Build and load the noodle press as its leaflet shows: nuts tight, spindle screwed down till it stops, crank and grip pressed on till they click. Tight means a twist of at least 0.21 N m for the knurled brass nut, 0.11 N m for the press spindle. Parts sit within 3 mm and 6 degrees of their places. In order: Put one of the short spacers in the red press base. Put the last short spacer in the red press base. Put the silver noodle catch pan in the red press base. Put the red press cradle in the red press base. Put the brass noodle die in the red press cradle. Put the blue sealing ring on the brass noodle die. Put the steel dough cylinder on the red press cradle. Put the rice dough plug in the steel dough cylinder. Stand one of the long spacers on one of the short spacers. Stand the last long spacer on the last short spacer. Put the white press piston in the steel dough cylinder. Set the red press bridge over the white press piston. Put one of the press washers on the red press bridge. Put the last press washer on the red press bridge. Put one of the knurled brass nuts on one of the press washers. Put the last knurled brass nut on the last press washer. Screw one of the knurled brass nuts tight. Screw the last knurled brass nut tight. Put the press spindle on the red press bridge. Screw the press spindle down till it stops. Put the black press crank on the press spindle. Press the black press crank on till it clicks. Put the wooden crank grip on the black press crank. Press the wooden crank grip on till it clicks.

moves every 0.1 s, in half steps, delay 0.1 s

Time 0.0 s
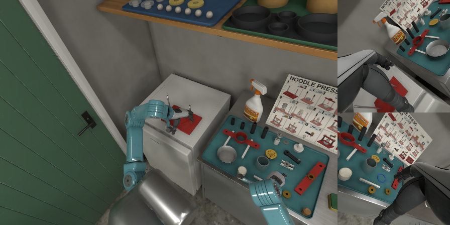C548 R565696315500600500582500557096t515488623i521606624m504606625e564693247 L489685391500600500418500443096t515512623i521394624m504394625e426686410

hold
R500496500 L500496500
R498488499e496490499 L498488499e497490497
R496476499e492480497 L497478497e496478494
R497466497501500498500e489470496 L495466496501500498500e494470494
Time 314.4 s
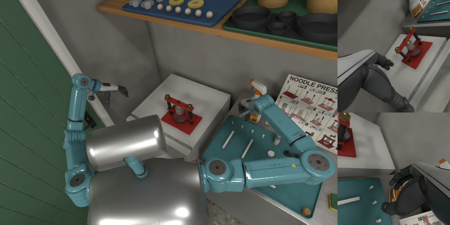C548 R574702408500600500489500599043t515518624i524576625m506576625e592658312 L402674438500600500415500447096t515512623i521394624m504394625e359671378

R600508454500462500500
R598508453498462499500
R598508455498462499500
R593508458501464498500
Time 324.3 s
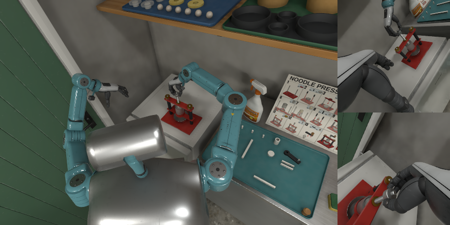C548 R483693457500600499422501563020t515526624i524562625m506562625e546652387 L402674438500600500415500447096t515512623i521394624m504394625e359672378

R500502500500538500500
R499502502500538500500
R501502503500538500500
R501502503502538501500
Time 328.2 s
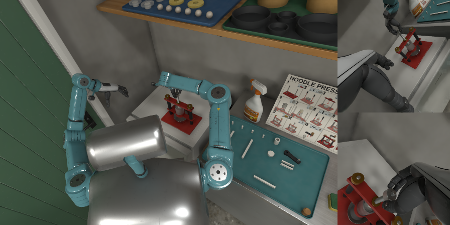C548 R484694457499600500547501588035t514520624i524570625m507571626e531642390 L402674438500600500415500447096t515512623i521394624m504394625e359672378

Rt501501500m500503499
R500498500
R500494500
R500484500
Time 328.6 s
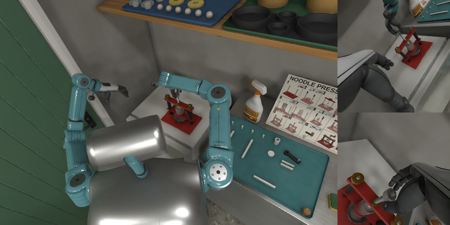C548 R484693457499600500547501588038t515520624i524573625m507574625e531642390 L402674438500600500415500447096t515512623i521394624m504394625e359672378

R500472500
R500464500
R500468500
R500478500
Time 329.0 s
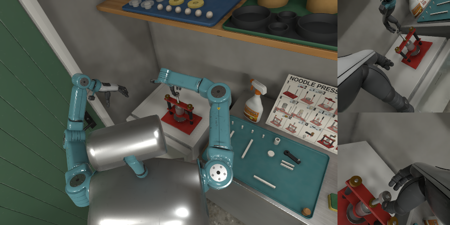C548 R484687457499600500547501588038t515520624i524573625m507574625e530639389 L402674438500600500415500447096t515512623i521394624m504394625e359672378

R499490502
hold
R500500500
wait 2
Rt506503501i500506500m500501501
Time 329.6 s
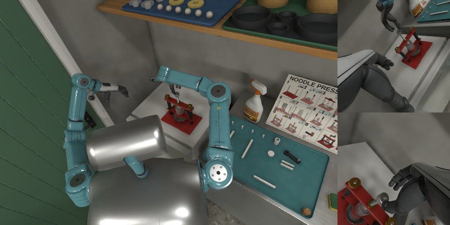C548 R484686457499600500547501588038t515520624i524573625m507574625e530639389 L402674438500600500415500447096t515512623i521394624m504394625e359672378

Rt531518497i501519500m500514503
Rt549539484i502549489m500538502
Rt545556467i502557477m499559490
Rt517562456i501546474m498558478
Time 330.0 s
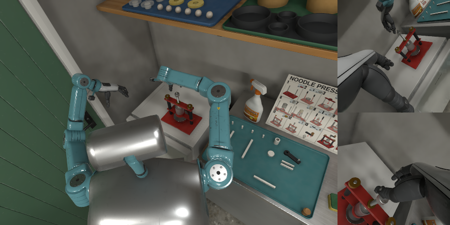C548 R484686457499600500547501588045t564555611i526619617m507612627e530639389 L402674438500600500415500447096t515512623i521394624m504394625e359672378

Rt493549463i501524481m498537479
Rt489526480i500508492
Rt494507495i500499500m499507494
Rt496496507i501492508m499475515
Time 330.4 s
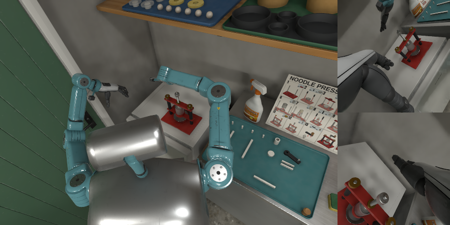C548 R484686457499600500547501588029t561601575i527641599m505649606e530639389 L402674438500600500415500447096t515512623i521394624m504394625e359672378

Rt491488514i502480517m500418513
Rt482483516i502476518m501394474
Rt475482512i502481512m501423444
Ri501489506
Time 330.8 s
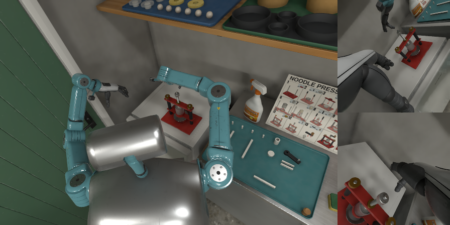C548 R484686457499600500547501588000t543585593i529617618m505542590e530639389 L402674438500600500415500447096t515512623i521394624m504394625e359672378

Rt489495502i500493503
Rt498497501m500500493
Rm500501495
R499496497t500498500
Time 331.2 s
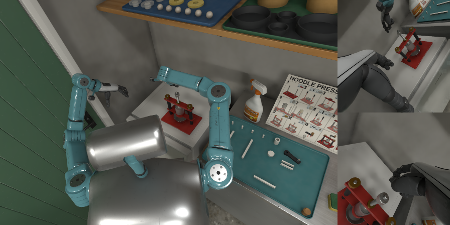C548 R484686457499600500547501588000t533579595i529610621m505539566e530639389 L402674438500600500415500447096t515512623i521394624m504394625e359672378

R498488495497500501500
R496486486492500504500
R494488475487500506500
R492496468482500509500
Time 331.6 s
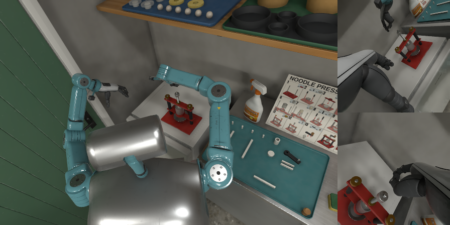C548 R483683454497600495547506588000t532578595i529610621m505540564e531638388 L402674438500600500415500447096t515512623i521394624m504394625e359672378

R491504463482500509500
R494520473485500506500
R496534486492500504500e503510503
R499544496
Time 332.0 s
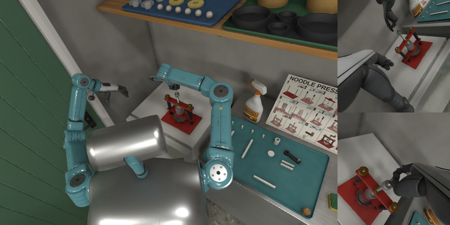C548 R481687448492599485546517587000t532578595i529610621m505540564e532639389 L402674438500600500415500447096t515512623i521394624m504394625e359672378

R501542498
R505530491
R510514476
R508504469
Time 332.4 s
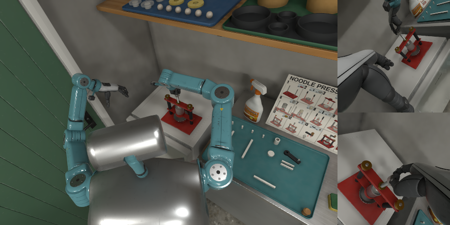C548 R482693446492599485546517587000t532578594i529610621m505540564e535642388 L402674438500600500415500447096t515512623i521394624m504394625e359672378

R502502469
R496500473498500499500
R493500477i499495502
R488500479i500494502
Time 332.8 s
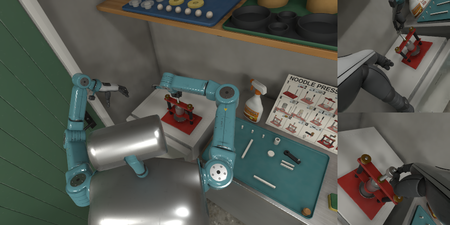C548 R483693441492599485547517586000t532578594i527615619m505540564e538642388 L403674438500600500415500447096t515512623i521394624m504394625e359672378

R485500482i502493503
R479500487i502493503
R475500494i503493503
R477500499
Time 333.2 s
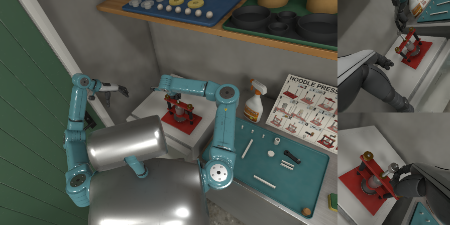C548 R481693438492599485548517586000t532578594i524609622m505540564e537641388 L403673437500600500415500447096t515512623i521394624m504394625e359672378

R484502503i504497501
Ri505499500
hold
Ri504501499
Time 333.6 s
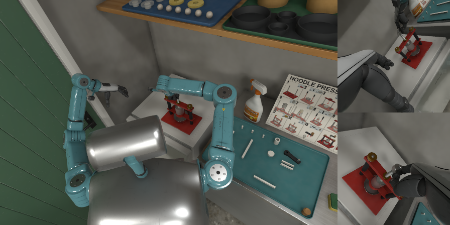C548 R479694438492599485547517587000t532578594i528603624m505540564e536641388 L402673437500600500415500447096t515512623i521394624m504394625e359672378

Ri503503499
hold
Ri502505498
R498500506i502506498
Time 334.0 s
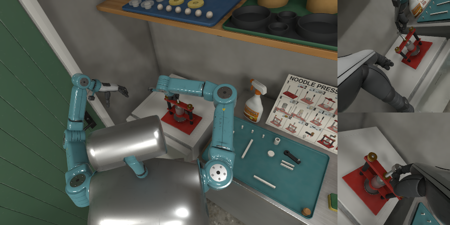C548 R479694437492599485547517587000t532578594i529603624m505540564e536641388 L402674437500600500415500447096t515512623i521394624m504394625e359672378

R492500510i502507498
R489500515i502508497
R489502520i501508497
R496502524i501509497
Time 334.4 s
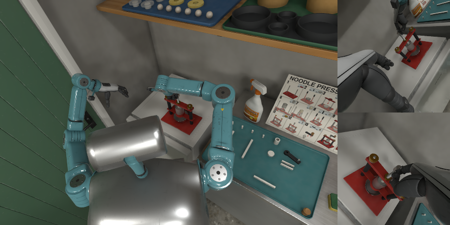C548 R476693439492598485546517587000t532578594i530603624m505540564e533642389 L402673437500600500415500447096t515512623i521394624m504394625e359672378

R504502525i501511496
R511502523i500511496
R517504518
R520502515i499510496e505494498
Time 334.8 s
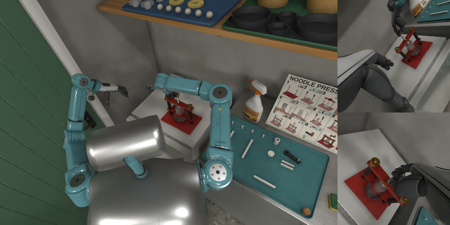C548 R477694443492598485545517587000t532578594i534610621m505540564e532642389 L402674438500600500415500447096t515512623i521394624m504394625e359672378

R525502508i495508496
R525500502i494504498
R520502496
R515502493i496500500
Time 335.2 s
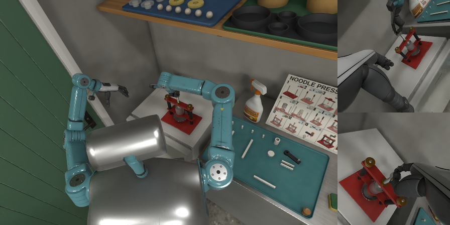C548 R481694444492598485546517587000t532578594i529619617m505540564e535642388 L403674438500600500415500447096t515512623i521394624m504394625e359671378

R509500486i498498501
R506500483i499497501
R502500482i500495502
R496502482i500494503
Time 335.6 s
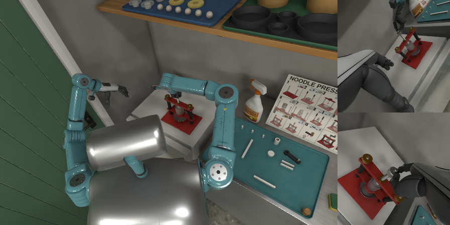C548 R483694441492599485547517587000t532578594i527619617m505540564e538642388 L403674438500600500415500447096t515512623i521394624m504394625e359671378

R489502483i501493503
R484502484i501492504
R478502490
R473502497i503492504
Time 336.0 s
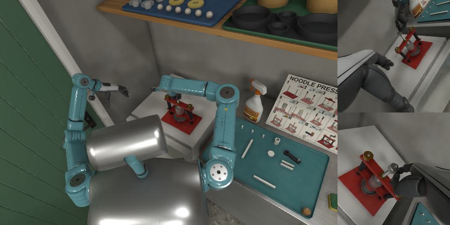C548 R481694438492599485548517586000t532578594i524614619m505540564e537641388 L403673437500600500415500447096t515512623i521394624m504394625e359671378

R472502507i505492503
R476504515i507492503
R481506519i510495502
R488506523i509499501
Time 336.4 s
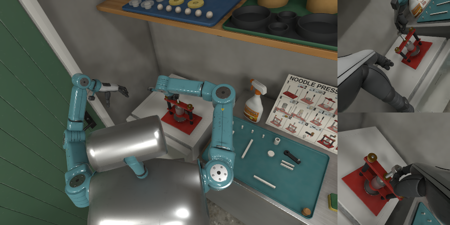C548 R477694439492599486548516586000t532578594i526600624m505540564e533642389 L402673437500600500415500447096t515512623i521394624m504394625e359671378

R500508523i506505499
R507506522i504508497
R513504517i503510497
R518504515i503510496
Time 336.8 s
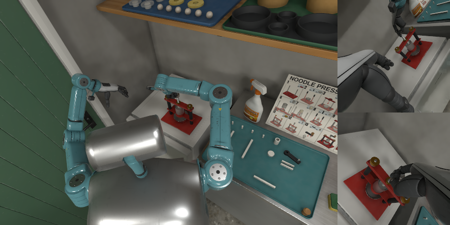C548 R477695443492599485546517587000t532578594i534602624m505540564e532643389 L402674437500600500415500447096t515512623i521394624m504394625e359671378

R524502510i501508497
R526502505i498505498
R524502498i495505499
R520502490i493502500
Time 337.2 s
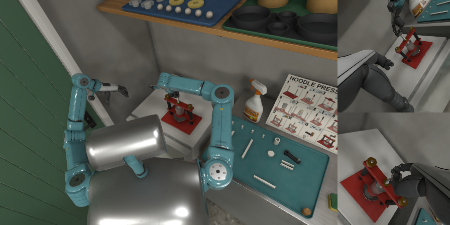C548 R480695444492599485545517587000t532578594i539613619m505540564e535643389 L402674438500600500415500447096t515512623i521394624m504394625e359671378

R516502484i492499501
R511502480i492497502
R503500478i493497502
R495500477i493495503e505492498
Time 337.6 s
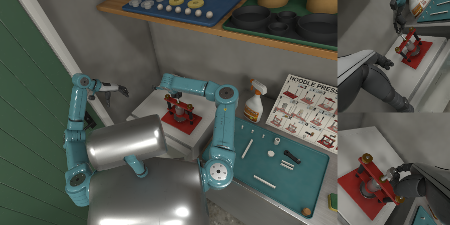C548 R483695441492599485547517587000t532578594i529619617m505540564e538643388 L403674438500600500415500447096t515512623i521394624m504394625e359671378

R487500481i495493503e501490498
R482502483i497492503
R480502491i500491504
R477502499i503491503
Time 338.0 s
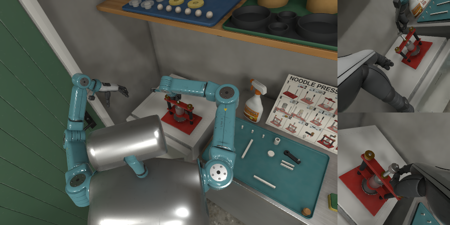C548 R481695438492599485547517586000t532578594i522612620m505540564e537642388 L403673438500600500415500447096t515512623i521394624m504394625e359672378

R477502507i504492503
R478502514i506495502
R485502520i506498501
R492504523i506502499
